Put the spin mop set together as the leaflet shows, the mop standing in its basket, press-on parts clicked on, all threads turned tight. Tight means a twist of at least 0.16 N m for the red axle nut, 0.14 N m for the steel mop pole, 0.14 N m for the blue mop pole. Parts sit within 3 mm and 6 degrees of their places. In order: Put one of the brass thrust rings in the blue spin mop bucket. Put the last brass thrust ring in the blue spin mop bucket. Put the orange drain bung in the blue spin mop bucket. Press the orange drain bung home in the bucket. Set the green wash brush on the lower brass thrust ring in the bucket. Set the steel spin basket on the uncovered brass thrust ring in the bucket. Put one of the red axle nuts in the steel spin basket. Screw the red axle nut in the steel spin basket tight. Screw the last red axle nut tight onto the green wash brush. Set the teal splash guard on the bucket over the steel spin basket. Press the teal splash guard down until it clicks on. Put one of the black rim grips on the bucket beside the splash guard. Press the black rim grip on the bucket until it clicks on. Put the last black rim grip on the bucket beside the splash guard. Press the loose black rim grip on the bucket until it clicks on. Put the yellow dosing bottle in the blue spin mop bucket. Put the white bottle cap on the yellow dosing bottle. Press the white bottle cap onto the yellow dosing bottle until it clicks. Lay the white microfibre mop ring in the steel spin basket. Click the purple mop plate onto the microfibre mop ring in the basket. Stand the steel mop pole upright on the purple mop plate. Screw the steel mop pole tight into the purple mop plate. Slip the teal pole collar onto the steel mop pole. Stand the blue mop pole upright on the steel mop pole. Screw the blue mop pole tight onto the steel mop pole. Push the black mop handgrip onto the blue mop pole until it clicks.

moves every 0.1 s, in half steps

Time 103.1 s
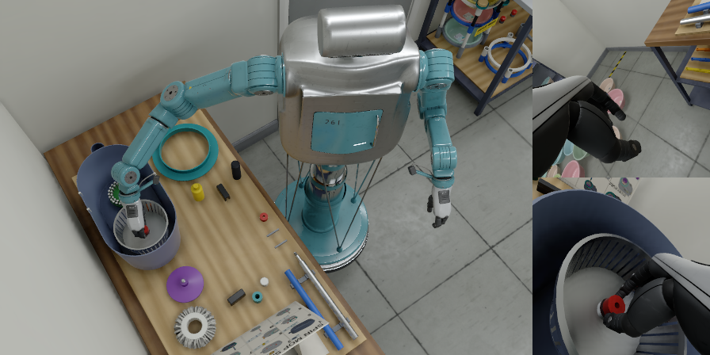C563 R390914417500600501500501400012t515528624i516567626m506544569e426843494 L623899419500600500483500599022t515479624i515428625m506457574e629875511

R502500501500576500500e518518547
R503500499500578500500m500500497e536544532
R500500500500580500500
R500500500499588502500m500500497e554568497
R499500502499600502500
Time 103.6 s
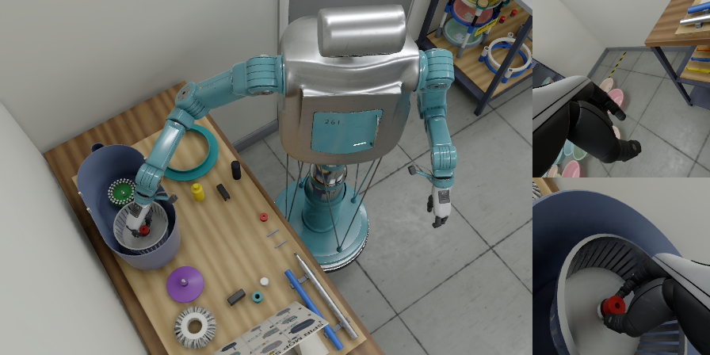C563 R390914417500600500432500427012t515528624i516566626m506544565e435854501 L623899419500600500483500599022t515479624i515428625m506457574e629875510

R497500501499610502500i501487496m500501498
R497500501500616500500
R499498502502618501500
R499500502502620501500
R500500500502620501500e525496374
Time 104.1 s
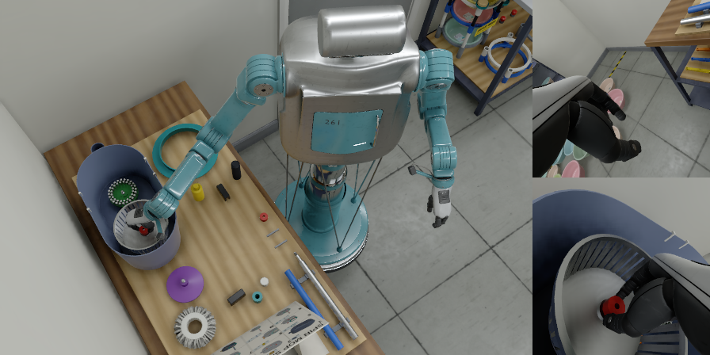C563 R390914417501600499403501525013t515527624i515565625m506545563e450868478 L623899419500600500483500599022t515479624i515428625m506457574e629875510

R500498500502618501500
R499498502502610501500
R500498500502596501500
R499498502502586501500t502513497i501490497m500500499
R499498502502556501500t501506499i501495499
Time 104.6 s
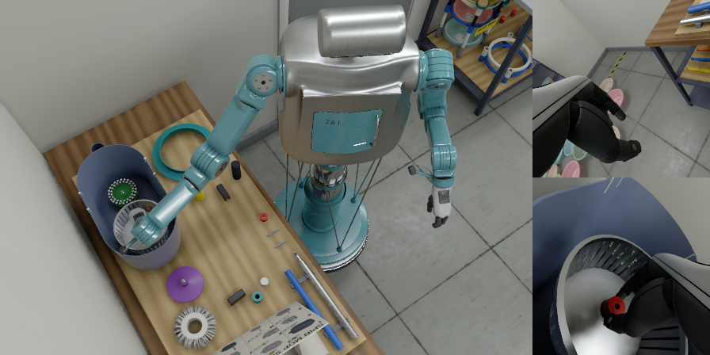C563 R390914417500600500460500592013t514527624i515566625m506545563e450855448 L623899419500600500483500599022t515479624i515428625m506457574e629875510

R502498501502518501500t501500500i500501500m500500501
R499498502499472502500t500499500m500500501
R499500502500434500500t500498500i500501500
R500500500500410500500t500498500i500502500
R500502500500400500500t500498500i500503500
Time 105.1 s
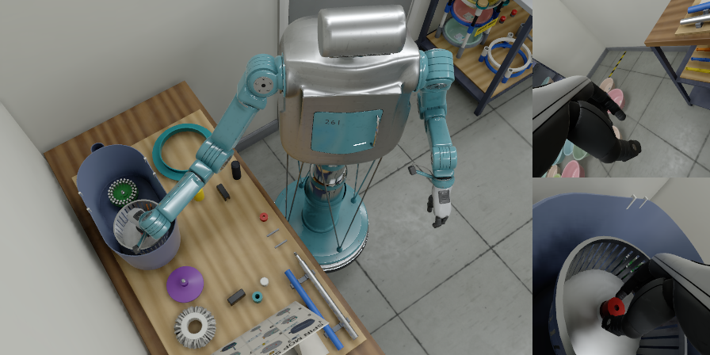C563 R390914417500600500424500565018t515523625i515568625m506545564e452863457 L623899419500600500483500599022t515479624i515428625m506457574e629875510

R502502501500398500500e493538616
R502502501501398498500t500499499i500501500
R500500500501396498500t500500499m500499504
R499500497498396499500t500501500m500500506
R501500498498396499500m500500506e457470598
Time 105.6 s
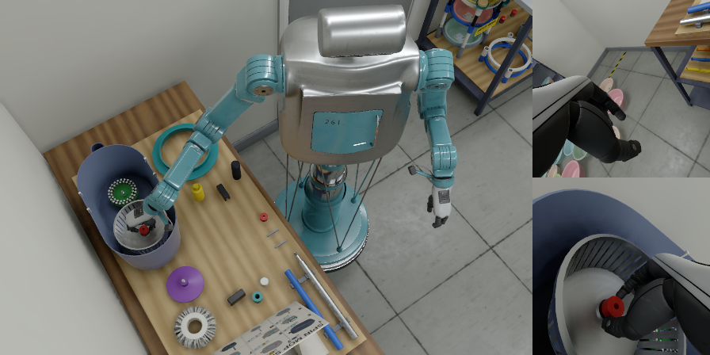C563 R390914417500600501403500476019t515523624i515570625m506544568e448867486 L623899419500600500483500599022t515479624i515428625m506457574e629875511

R500500500498396499500i500501500m500500502
R500500500498398499500m500500502
R501500498499400497500m500500502
R499500497499406497500
R498498499498414499500m500500502
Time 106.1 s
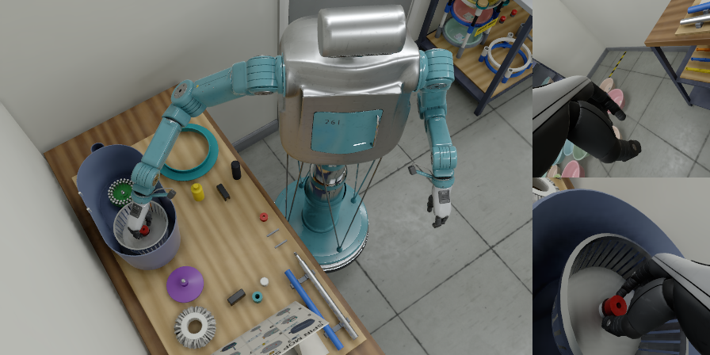C563 R391915417500600502459501409019t515523625i515571625m506544571e432851501 L623899419500600500483500599022t515479624i515428625m506457574e629875511

R496498500498422499500t500502500i500499500m500499503e465458480
R496498500498424499500t500506500i500495500
R498498499498422499500m500500502
R498498499498428499500t500505500i500495500
R499498497498456499500t500504499i501496499
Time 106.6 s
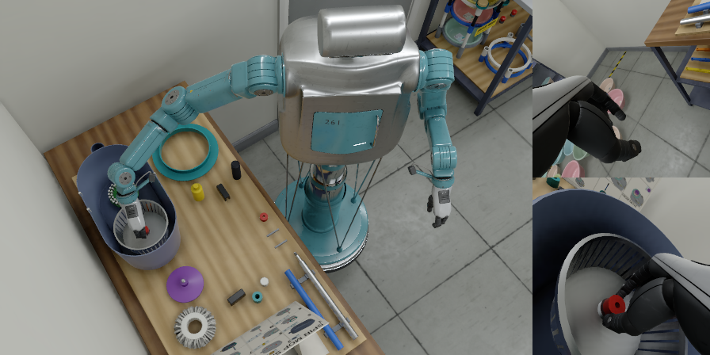C563 R390914417500600500524500403014t515526625i515568626m506543574e427845490 L623899419500600500483500599022t515479624i515428625m506457574e629875510

Rt500509498i501491498m500500498
Rt501514496i502488497m500500497
Rm500500497
R500500500502510501500t501515496i502487497m500500497
R500500500502542501500m500500497
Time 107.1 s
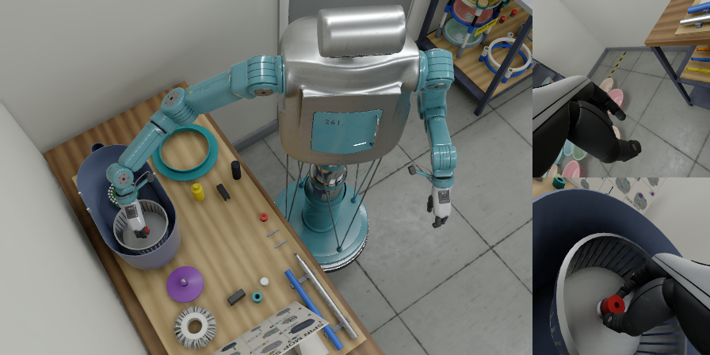C563 R390914416500600501520501402012t515527625i516567625m506544570e427845489 L623899419500600500483500599022t515479624i515428625m506457574e629875510

R502500501500570500500m500500497e508502562
R502500501498582499500m500500497e526526557
R500500500500584500500e540546537
R500500500500586500500i501487496m500500497
R500500500499592502500e556564498
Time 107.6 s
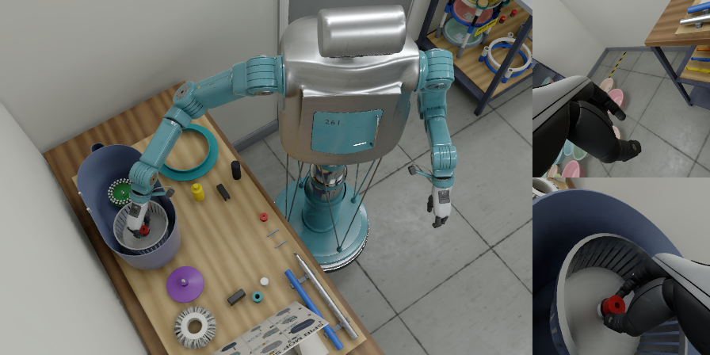C563 R390914417500600501447501415012t514528625i516567625m506544566e433852500 L623899419500600500483500599022t515479624i515428625m506457574e629875510

R500500500499600502500t503514496m500500497
R498500499500610500500
R498500499500616500500
R500500500502618501500i501488497m500501499
R500498500502620501500
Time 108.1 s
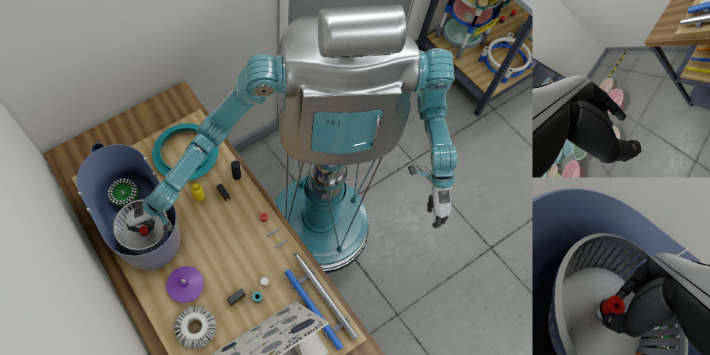C563 R390915417500600499400500500013t515527625i515566625m506544563e450869484 L623899419500600500483500599022t515479624i515428625m506457574e629875510

R500498500502620501500
R500498500502620501500e510470369
R500498500503614499500
R500498500503600499500
R500498500503590499500i502490497
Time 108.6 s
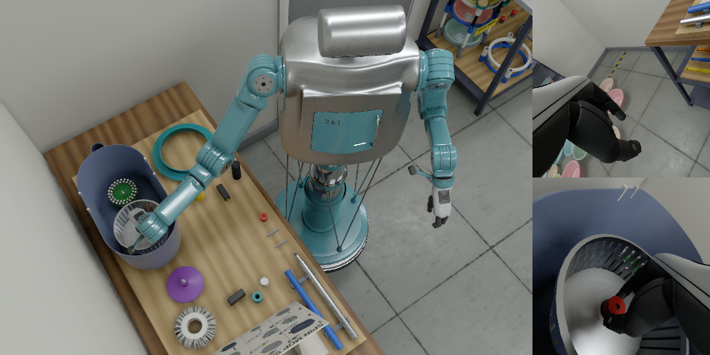C563 R390915417500600500447500585013t514526624i515566625m506545563e453860452 L623899419500600500483500599022t515479624i515428625m506457574e629875510

R500498500500562500500t501507499i501495499
R502498501500522500500t501500500i500499500
R499498502501478498500t501498500i500501500
R499500502501438498500t501498500i500501500
R500500500501412498500t501498500i500502500
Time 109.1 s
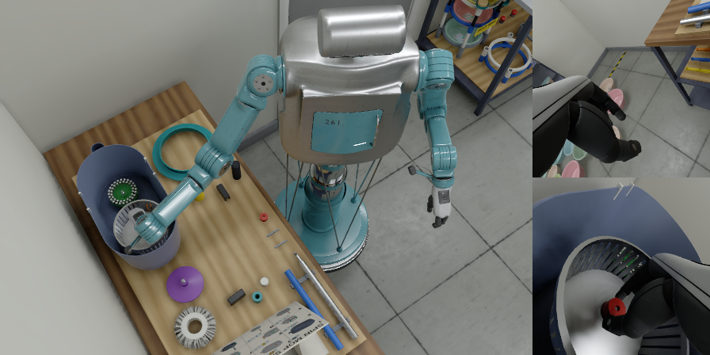C563 R390914417499600500438500578017t515523625i515567625m506545563e452859450 L623899419500600500483500599022t515479624i515428625m506457574e629875511

R502500501501402498500i500503500
R502500501501398498500t500499500e499544613
R503502499500398500500
R501500498500398500500m500500501
R499500497499398497500m500499505
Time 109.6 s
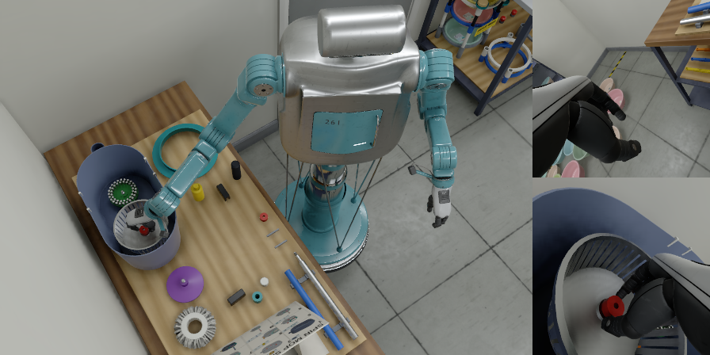C563 R390915417499600501400499497020t515522625i515570625m506545563e452869479 L623899419500600500483500599022t515479624i515428625m506457574e629875510

R499500497499396497500t500501500m500498507e457474598
R498500499498396499500m500499507
R500500500498398499500m500500506
R499498497498402499500m500501504
R499500497499406497500m500500502
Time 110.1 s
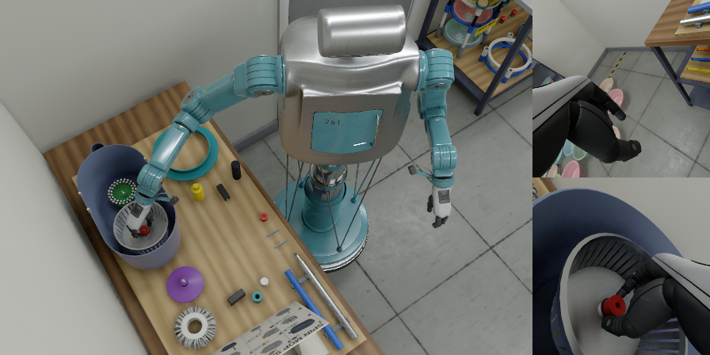C563 R390915417499600501443500418018t515523625i515570625m507543573e438858499 L623899419500600500483500599022t515479624i515428625m506457574e629875510

R498500499499412497500m500500502
R494498501499416497500t500503500i500499500
R496498500498418499500t500507500i500495500
R497496498498416499500
R499498497498430499500t500506500i500498500
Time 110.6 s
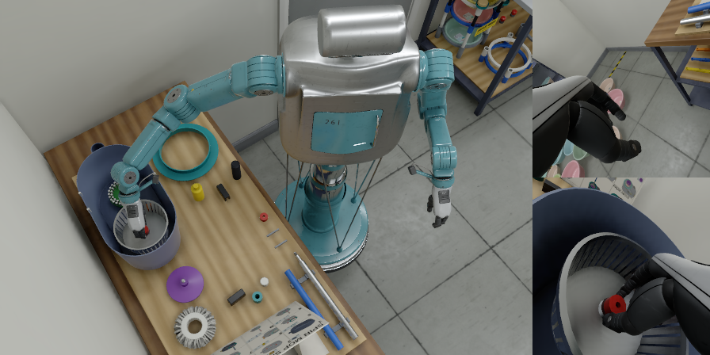C563 R390915417500600501517501401014t516527625i515569626m507543574e428846493 L623899419500600500483500599022t515479624i515428625m506457574e629875510

R499496497498462499500t500504499i501496499
Rt500510497i502491498m500500498
Rt500515495i502487496m500500497
Rm500500497
Rt500515496i501487497m500500497
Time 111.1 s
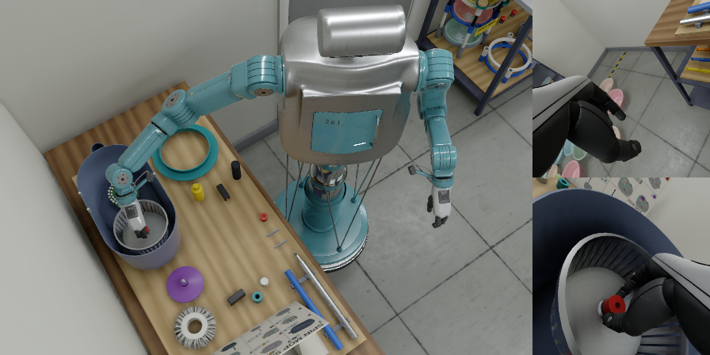C563 R390915417500600500526500403012t516527625i516567625m507543571e427846488 L623899419500600500483500599022t515479624i515428625m506457574e629875510

Rm500500497
R499496497m500500497
R499496497m500500497
hold
Rm500500497
hold
